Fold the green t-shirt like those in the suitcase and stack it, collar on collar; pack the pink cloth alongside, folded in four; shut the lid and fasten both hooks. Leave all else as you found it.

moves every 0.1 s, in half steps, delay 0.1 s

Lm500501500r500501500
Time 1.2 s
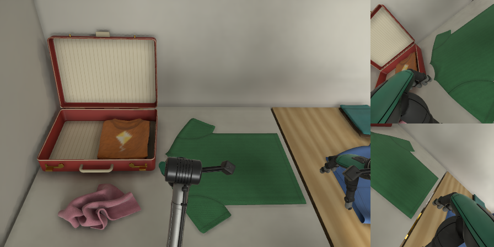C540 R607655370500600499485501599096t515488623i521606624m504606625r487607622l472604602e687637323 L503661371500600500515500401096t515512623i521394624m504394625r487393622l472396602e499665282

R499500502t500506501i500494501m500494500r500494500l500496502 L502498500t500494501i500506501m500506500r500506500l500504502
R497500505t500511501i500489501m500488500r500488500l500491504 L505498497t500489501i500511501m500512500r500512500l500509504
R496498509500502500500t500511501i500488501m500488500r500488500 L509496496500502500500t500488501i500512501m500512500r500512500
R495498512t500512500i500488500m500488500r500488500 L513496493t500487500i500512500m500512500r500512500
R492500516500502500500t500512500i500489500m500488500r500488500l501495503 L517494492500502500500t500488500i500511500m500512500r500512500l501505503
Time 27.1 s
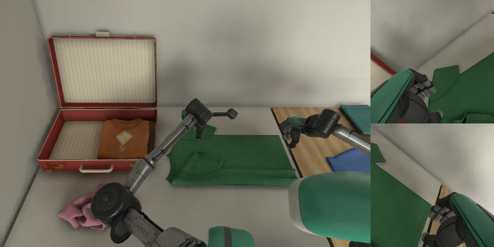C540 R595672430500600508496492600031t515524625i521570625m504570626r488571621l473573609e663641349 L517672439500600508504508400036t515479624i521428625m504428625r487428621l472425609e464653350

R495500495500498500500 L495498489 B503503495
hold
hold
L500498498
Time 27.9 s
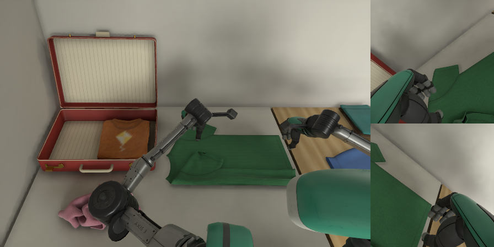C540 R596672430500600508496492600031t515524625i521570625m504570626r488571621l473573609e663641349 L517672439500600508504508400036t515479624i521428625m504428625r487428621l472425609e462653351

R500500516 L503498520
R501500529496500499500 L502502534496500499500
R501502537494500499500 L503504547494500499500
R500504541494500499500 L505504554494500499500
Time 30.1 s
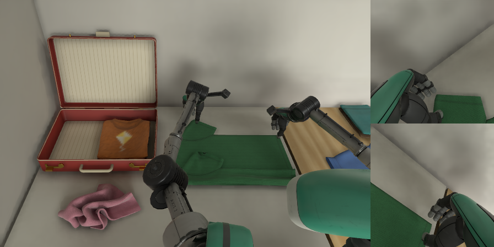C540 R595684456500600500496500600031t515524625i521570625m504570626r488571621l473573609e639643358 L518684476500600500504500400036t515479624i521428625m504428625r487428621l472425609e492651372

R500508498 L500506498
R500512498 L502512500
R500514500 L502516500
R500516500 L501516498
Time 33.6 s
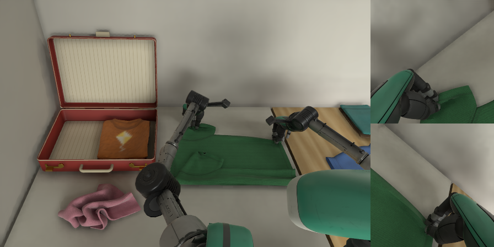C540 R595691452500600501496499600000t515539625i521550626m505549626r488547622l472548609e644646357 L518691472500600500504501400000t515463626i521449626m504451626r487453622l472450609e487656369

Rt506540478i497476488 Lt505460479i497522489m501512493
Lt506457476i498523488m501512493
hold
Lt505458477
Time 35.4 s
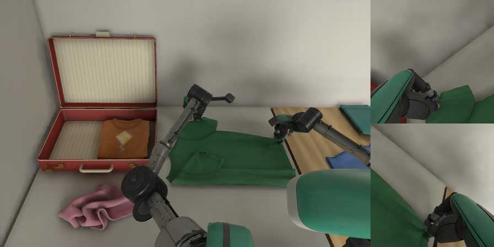C540 R595685450500600509496491600000t514540625i522551626m502548626r488547622l472548609e651646355 L518675464499600509504509401000t515461625i521449626m505451626r487454622l472451609e478654365

R501492485508500500500 L501474452508500500500e460494472
R501494485508500500500 L500482451508500500500
R500494484510500500500e522496490 L502486448508500500500
R502494483511500502500 L502488448508500500500
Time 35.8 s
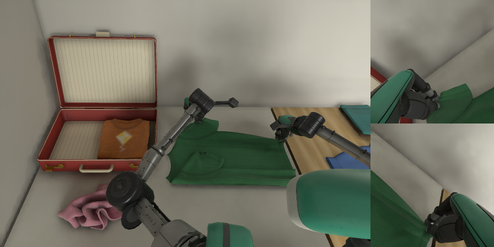C540 R595684447500599516496484599000t514540625i522551626m502548626r488547622l472548609e655647353 L519669454499599517504517401000t515461625i521449626m505451626r487454622l472451609e470654358

R502496483509500502500 L500492451508500500500
R500500484506500501500 L500496459506500501500
R499498488506500499500 L501498469
R500498492 L501500479502502500500
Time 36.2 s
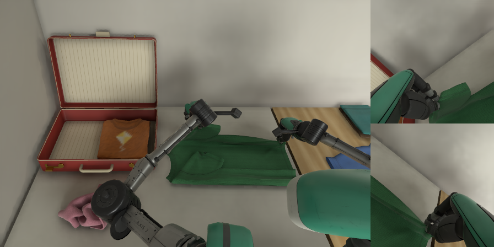C540 R596683444499597522496477597000t514540625i522551626m502548626r488547622l472548609e660647351 L519667444499597523504523403000t515461625i521449626m505451626r487454622l472451609e463653352

R501500498 L502500489
L501500496500500500500
hold
hold
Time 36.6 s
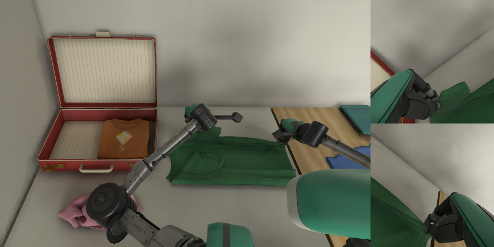C540 R596683443499597524496476597000t514540625i522551626m502548626r488547622l472548609e660647350 L519667441499597524504524403000t515461625i521449626m505451626r487454622l472451609e461653350

hold
hold
L498500500
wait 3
L500498498
R501500496502500501500 L498500492
R501500494504500501500 L499502486502500500500
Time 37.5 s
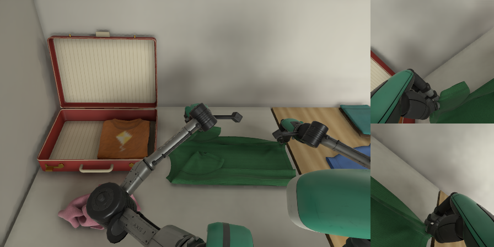C540 R596683443499597524496476597000t514540625i522551626m502548626r488547622l472548609e660647350 L519667441499597524504524403000t515461625i521449626m505451626r487454622l472451609e461653350

R500500492506500501500 L501506479504500501500
R499502488508500500500 L504508472504500501500
R501504485508500500500 L502512467504500501500
R501504485510500500500 L502514465506500499500
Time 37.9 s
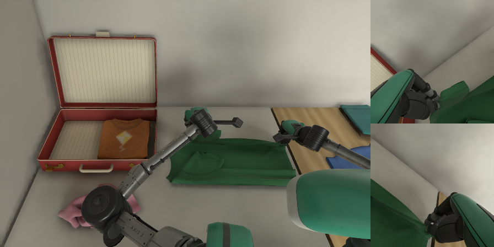C540 R596683442499596528496472596000t514540625i522551626m502548626r488547622l472548609e662648349 L519668437499596526504526404000t515461625i521449626m505451626r487454622l472451609e458653346

R501504487510500500500 L500516467506500499500
R501504487510500500500 L501518469504500501500
R501506487511500502500 L501520469502500501500
R499506488511500502500 L501522471502500501500
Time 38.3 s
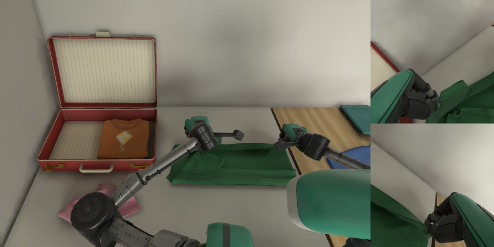C540 R596684439499594535496465594000t514540625i522551626m502548626r488547622l472548609e665650347 L520672430499595530504530405000t515461625i521449626m505451626r487454622l472451609e454651341

R502506489510500500500 L502524473502500500500
R501508487510500500500 L500526473502500500500
R499508488510500500500 L500528473502500500500
R500508490508500500500 L500530475502500500500
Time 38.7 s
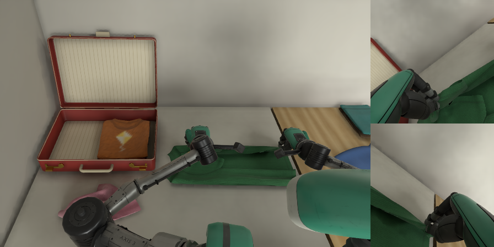C540 R596685437499591542496458591000t514540625i522551626m502548626r488547622l472548609e668653345 L520677424499595532504532405000t515461625i521449626m505451626r487454622l472451609e451649336

R502510491509500502500 L501532479502500500500
R500508492509500502500 L502530481
R501506494506500501500 L501522485502500501500
R501504496504500499500 L500516492
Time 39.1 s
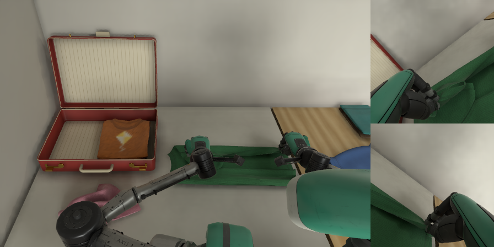C540 R596687435498588548497452588000t514540625i522551626m502548626r488547622l472548609e669656343 L520683419499594533504533406000t515461625i522449626m505451626r487454622l472451609e450648332

L499510496
R500500500502500500500
R500500500
hold
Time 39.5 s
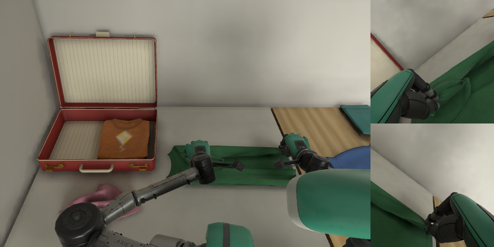C540 R596687435498587550497450587000t514540625i522551626m502548626r488547622l472548609e670657342 L520686418499594534504534406000t515461625i522449626m505451626r487454622l472451609e449648331

hold
hold
R500498500492500500500t505535481i497480490m503491494r500502500l500503501 L500498500494500499500t505464481i497520490m500510494r500497500l500498501
R500496502484500500500t503514493i499497497m502504498r498514503l498511501e495478512 L500498502489500498500t502485493i499503498m499496498r500492500l498492501
R499494504479500499500t501488500i499516500m501520500r499521502l498523501 L500498502487500499500t500511499i499484500m500481499r499478501l499481501
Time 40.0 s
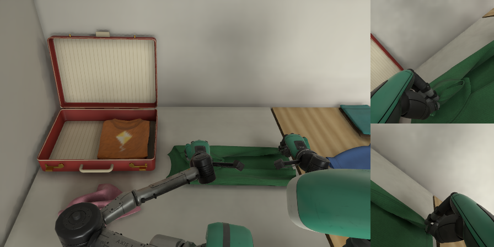C540 R596688434498588548496452588000t514540625i522551626m502548626r488547622l472549609e669656342 L520686418499595533504533406000t515461625i522449626m504451626r487453622l472450609e449648332

R500496502479500499500t500478501i499522500m501521500r500522501l500523500 L500498502485500499500t500522500i499480500m501477500r500478501l500479500
R498496500480500501500t501474501i499521499m501518499r501512498 L500496502485500499500t500526501i499481499m502480500r501485500
R500496502480500501500t500485500m501511499r501508498l501508499 L500496500487500499500t500515500i500488499m501489500r501490499l501492499
R500496502479500499500t500496500i500504500m500505500l501504499 L500498500487500499500t500504500m501496500l501494499
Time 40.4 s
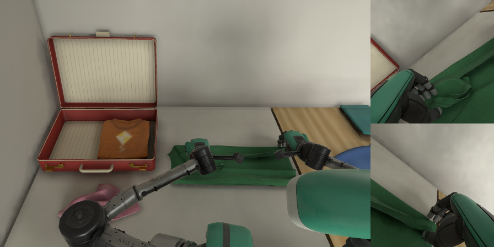C540 R596687435498594534496466594032t515523625i521571626m504569625r487570623l471573610e667652345 L520686419499597523504523403032t515477624i521430626m504430625r487431622l471429610e451650334

R499496502481500498500t500501500l501502499 L499498502488500501500i500499500m500499500
R499496504481500498500r500502500 L500498502486500501500
R500498502479500499500i500499500r500501500 L500498502485500499500
R500496502480500501500 L500498502487500499500e507498513
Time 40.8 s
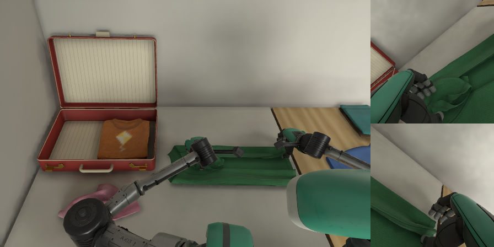C540 R596687435499598520496480598041t515519625i521575626m504574625r487574622l472577609e664649348 L520685419499599513504513401041t515481624i521426625m504425625r487425622l472423609e452651337

R500496502482500500500 L500498502487500499500
R499496502481500498500 L500498500487500499500
R500500502481500498500 L500498500487500499500
R499498502487500499500 L500498500492500500500
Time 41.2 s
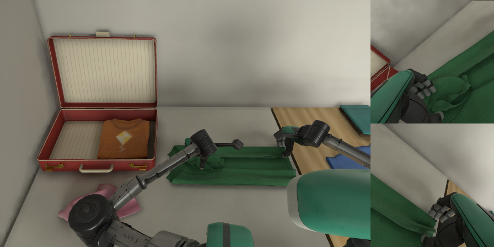C540 R596687435500600505496495600040t515519625i521575626m504574625r487575622l472577609e660647350 L520685419500600504504504400040t515481624i521426625m504425625r487425622l472423609e454651340

hold
hold
hold
R501500496496500501500 L501500496496500501500
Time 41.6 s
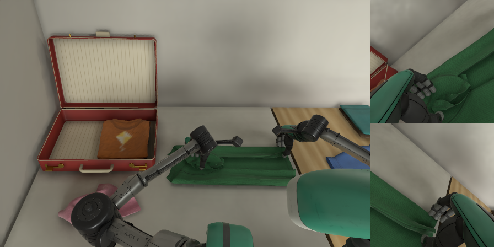C540 R596687435500600500496500600040t515519625i521575626m504574625r487575622l472577609e658646352 L520685418500600500504500400040t515481624i521426625m504425625r487425622l472423609e455652341

R502502491490500500500 L500502492490500500500
R501504487482500500500 L501504485485500499500
R500504484477500499500 L501504479481500498500
R501504477479500499500e491488506 L500504475481500498500
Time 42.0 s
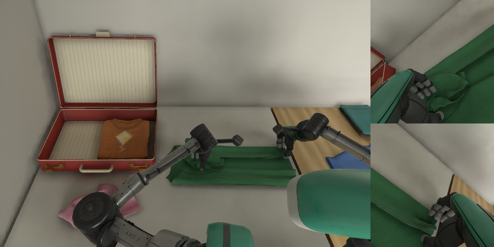C540 R596687433500600492496508600040t515519625i521575626m504574625r487575622l472577609e657646352 L520686416500600494504494400040t515481624i521426625m504425625r487425622l472423609e455652342

R502502473481500498500 L501504471484500500500
R501502471485500499500 L500502465490500500500
R501500469490500500500 L501500463494500499500
R503500468492500500500 L501500463494500499500
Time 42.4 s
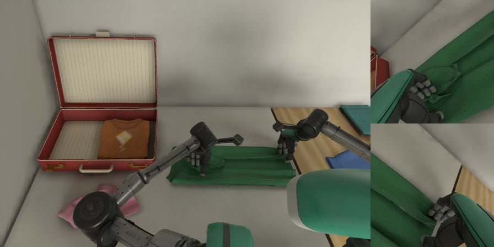C540 R596688427501598479496521598040t515519625i521575626m504574625r487575622l472577609e656644353 L520687410501598482504482402040t515481624i521426625m504425625r487425622l472423609e455652342

R501498471494500499500 L502500467
R501498477 L500498475
R500494484 L500494484
R501486485504500499500 L500486490502500501500
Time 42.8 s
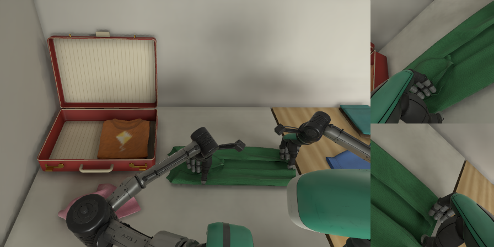C540 R596688421501597475496525597040t515519625i521575626m504574625r487575622l472577609e659645351 L521687403501598480504480402040t515481624i521426625m504425625r487425622l472423609e453650338

R499478488506500501500 L500478492504500501500
R500468490511500502500 L500468492506500501500
R500460490513500501500 L500462492508500500500
R500458492515500501500 L501460494510502500500
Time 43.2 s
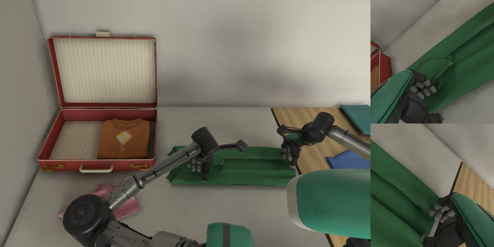C540 R596684419500598479496521598040t515519625i521575626m504574625r487575622l472577609e662644350 L521682401501599483504483402040t515481624i521426625m504425625r487425622l472423609e452648337

R501462494514500499500 L501462496510502500500
R501470496512498499500 L500470498508500500500
R501478498508500500500 L500478498506500501500
R500488498504500501500
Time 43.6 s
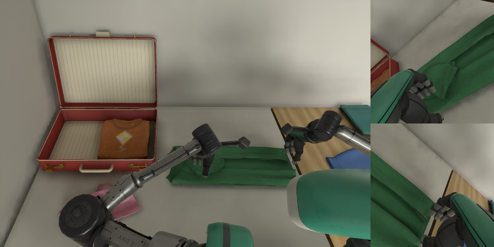C540 R597676418501599489496511599040t515519625i521575626m504574625r487575622l472577609e665641348 L521675401501599490504490401040t515481624i521426625m504425625r487425622l472423609e451646336

hold
hold
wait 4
R498500500
hold
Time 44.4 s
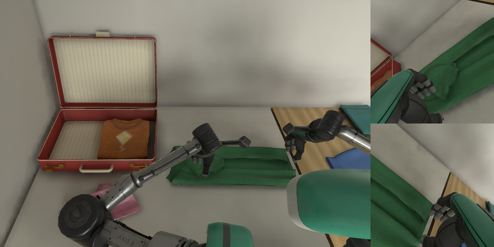C540 R596674418500600491496509600040t515519625i521575626m504574625r487575622l472577609e665641348 L521673401500600491504491400040t515481624i521426625m504425625r487425622l472423609e451646336

hold
hold
R501498496500496500500t500499500i500501500m500501500r500501500l500501500e507494496 L505498503500502500500t500501500i500499500m500499500r500499500l500499500
R502498493502490500500 L510498508502506500500
R504500493502482501500 L515498513504512499500
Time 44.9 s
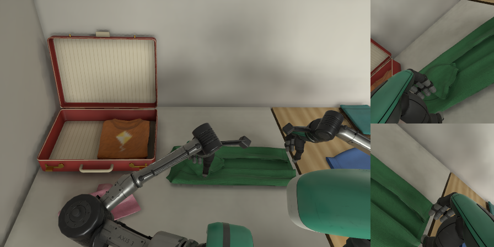C540 R596674418501600491495509599040t515519625i521575626m504574625r487575622l472577609e665641348 L521673401500600491503491400041t515481624i521426625m504425625r487425622l472423609e451646337

R504500491502478501500 L520498516504516499500
R505500486504472501500 L526500521504518501500
R504500485504466501500 L533500525504522499500
R506500484505464503500 L540498528506526499500e519512526
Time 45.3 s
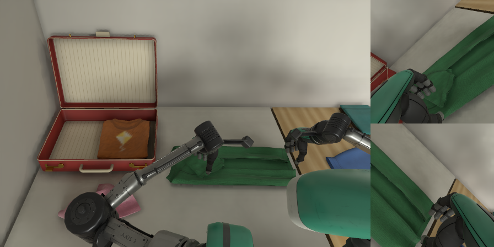C540 R597674416501600494479506598042t515518625i521576626m504575625r487576622l472578609e669642345 L525673405500600494492494400042t515482624i521425625m504424625r487424622l472422609e453648340

R504500485505462503500 L544498529506530499500
R504500483504462501500 L546498528506530499500
R502502483502464501500 L548500528504530499500
R503502487502466501500 L550500527504530499500
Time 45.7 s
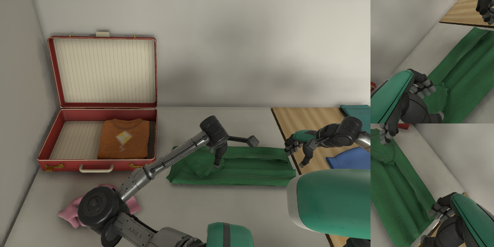C540 R598675412501600498453502588042t515518625i521576626m504575625r487576622l472578609e674644341 L534673411500600497472497404042t515482624i521425625m504424625r487424622l472422609e458652346

R503500487502466501500 L552500527504532499500
R503502487500468502500 L554498526503532497500
R502502489500470502500e507500494 L555498524501532498500
R502502491500470502500 L559500523502532500500
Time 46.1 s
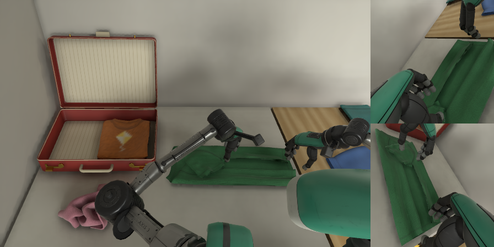C540 R598675409500600500432501573042t515518625i521576626m504575625r487576622l472578609e677646339 L545673417500600499450499413042t515482624i521425625m504424625r487424622l472422609e466656354

R502502489500472500500 L561502522502534500500
R500504490500472500500 L563504522501534498500
R498508490500472500500 L565508521501534498500
R496512491500474500500 L567512523502536500500e555500532
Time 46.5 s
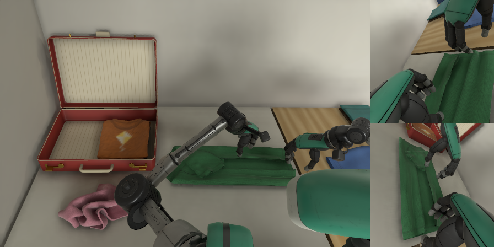C540 R599676407500600500418500557042t515518625i521576626m504575625r487576622l472578609e677647338 L558674422500600500430500428042t515482624i521425625m504424625r487424622l472422609e476658362

R496512493500476500500 L572512524502536500500
R494512493500476500500 L573516521500536500500
R492514492500476500500 L575518521500536500500
R492514494500478500500 L573518520501536498500
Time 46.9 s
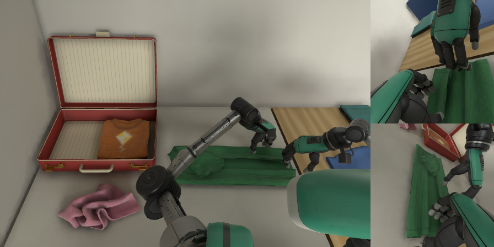C540 R598678406500600500409500541042t515518625i521576626m504575625r487576622l472578609e676649339 L573677427500600500414499450042t515482624i521425625m504424625r487424622l472422609e490658369

R495512495500482500500 L570516518501534498500
R494510493500484500500 L561516514502528500500
R495510495500488500500 L552512510502522500500
R495508497500492498500 L539508507502518500500
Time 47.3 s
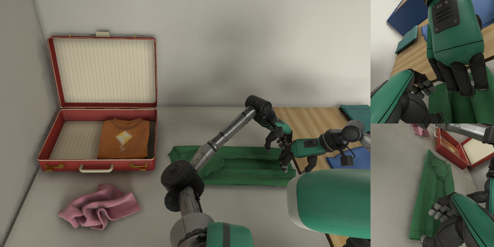C540 R596681405500600500404500527042t515518625i521576626m504575625r487576622l472578609e674651340 L588681431500600500404500472042t515482624i521425625m504424625r487424622l472422609e505657374

R495506497500494498500 L526506506500512500500
R498502499500496500500 L513502503500506500500
hold
hold
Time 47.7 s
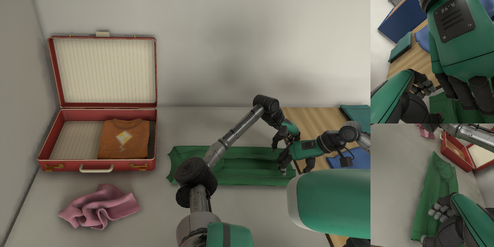C540 R596683404500600500402500522042t515518625i521576626m504575625r487576622l472578609e673651341 L594683432499600500402499482042t515482624i521425625m504424625r487424622l472422609e513656375

hold
R500504500 L498504500
R500508500 L498508500
R498512500 L498514500
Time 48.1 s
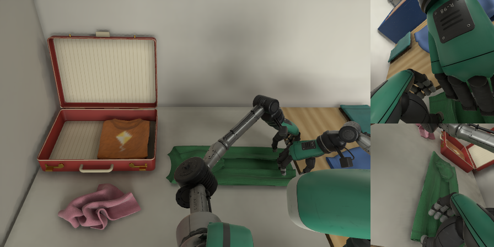C540 R596683404500600500402500522042t515518625i521576626m504575625r487576622l472578609e673652341 L594683432500600500402500482042t515482624i521425625m504424625r487424622l472422609e513656375

R496516501 L498516500
R496518501 L498518500
R498518500 L498518500
R498518500 L498518500
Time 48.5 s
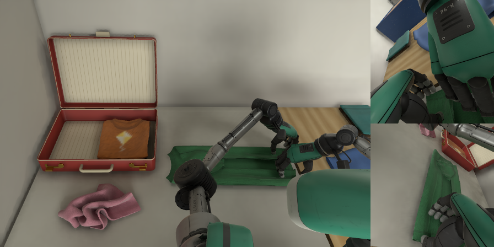C540 R595687404500600500402500522042t515518625i521576626m504575625r487576622l472578609e673653340 L594687433500600500402500482042t515482624i521425625m504424625r487424622l472422609e512658375

R496518501 L498518500
R496514501 L498514500
R498510499 L498510499
R500506498
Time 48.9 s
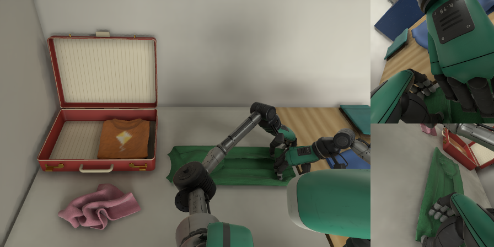C540 R594690405500600500402500522042t515518625i521575625m504575625r487576622l472578609e672655340 L594690433500600500402500482042t515482624i521425625m504424625r487424622l472422609e512660374

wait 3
L500502500
R498504500t500506500i500495500m500495500r500495500l500494500 L498502500t500495500i500505500m500504500r500505500l500505500
R496506501 L496504499
R494506501i500495500m500495500r500495500 L494506499t500495500i500505500m500504500r500505500l500505500
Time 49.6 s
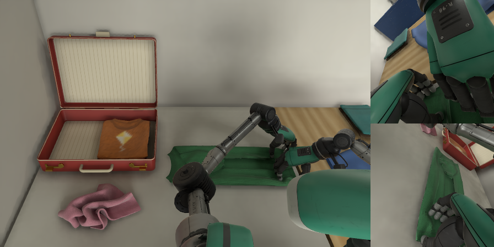C540 R594690405500600500402500522040t515519625i521574625m504574625r487575622l472576609e672655340 L593691433500600500402500482041t515481624i521426625m504425625r487425621l472423609e512660374

R494506501t500505500i500494500m500495500r500495500l500495500 L494506499t500496500i500505500m500504500r500505500l500505500
R494506501t500505500i500495500m500495500r500495500l500495500 L494506499t500496500i500505500m500504501r500505500l500505500
R494506501t500505500i500495500m500495500r500495500l500495500 L492504500t500496500i500505500m500504501r500505500l500505500
R494506501t500505500i500494500m500495500r500495500l500495500 L492504500t500496500i500505500m500504501r500505500l500505500
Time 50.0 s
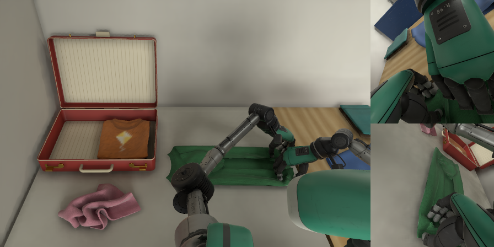C540 R593690405500600501402500522028t515524625i521568626m504567625r487568622l472569609e671655341 L592691432500600500402500482029t515476624i521433625m504430625r487432621l472430609e510661374

R492506502t500506500i500494500m500495500r500495500l500495500 L492506500t500496500i500505500m500505500r500505500l500505500
R492506502t500506500i500494500m500495500r500495500l500495500 L492506500500500500500t500496500i500505500m500505500r500505500l501505500
R494508501t500506500i500494500m500495500r500494500l500495500 L492506500t500496500i500505500m500505500r500505500l501505500
R494508501t500507499i500494499m500495500r500494500l500495500e499494504 L492504500t500496500i500506500m500504500r500505500l500505500
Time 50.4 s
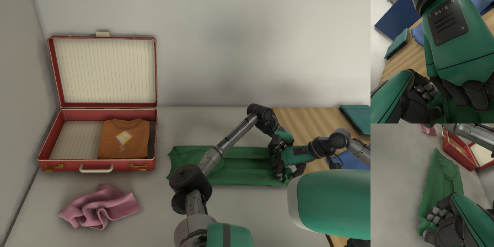C540 R591690405500600500402500522017t515529625i521562626m504561625r487562622l472563609e670655342 L591691432500600500402500482019t515471624i521438626m504436625r487438622l472436609e509661373

R494508499t501508499i500493499m500495500r500494500l500495500 L492504500t500496500i500506500m500504500r500505500l500505500e490498500
R494508501t501504499i500494499m500495500r500494500l500495500 L492506500t500496500i500506499m500504500r500505500l500505500
R492506502t501502499i500495500m500495500r500494500l501495500 L492506502t500496500i500507499m500504500r500505500l500505500
R494508499i500495500m500495500r500494499l501495500 L494506501t500495500i500507499m500504500r500505500l500505500
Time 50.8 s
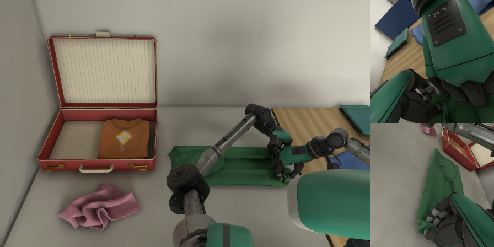C540 R590690406500600501402500522008t514532625i521556625m504556625r487555622l472557609e670654343 L590691432500600500402500482010t515467624i521443626m504440625r487444622l472443609e507661373

Ri500495500m500495500r500494499l500495500 Lt500494500i500507499m500504500r500505500l500505500
Ri500494499m500494500l500495500 L496506501t501493499i500502499m500504500r500506500l500505500
R500508500i500497499m500498499 Lt501498499m500505500
Rt503519495i499491496m501496497 Lm500505500
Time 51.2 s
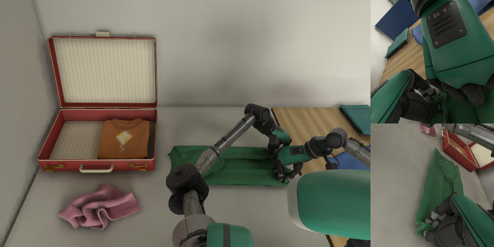C540 R589690406500600501402500522006t514530625i521551626m504551626r487549622l472550609e669654343 L589691432500600500402500482006t515465625i521445627m504444625r487450622l472449609e507661373

Rt505533487i498485493m501493495 Lm500506500
Rt507544479i498480489m501490494 Lm500506499
Ri497481490m501490495 Lt501490497i499506498m500502498
Lt502475491i499514495m500505497
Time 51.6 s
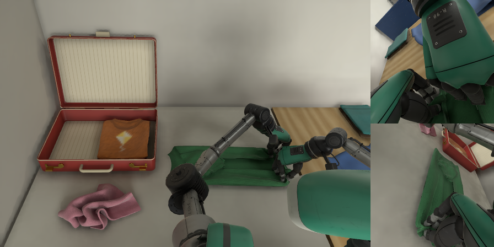C540 R589690406500600501402500522001t514532625i523546624m504549624r487548621l472549609e669654343 L589690432500600501402500482006t515467625i521444626m504448626r487453622l472451609e507661373

R500506500t507541479i496479489m502489495 Lt504462483i498520491m500508495
R500500500 L498498500t505459479i498522489m501511494
R498490500 L496488501i497522489
R494476499t507542479i496478488 L494474501t505461479
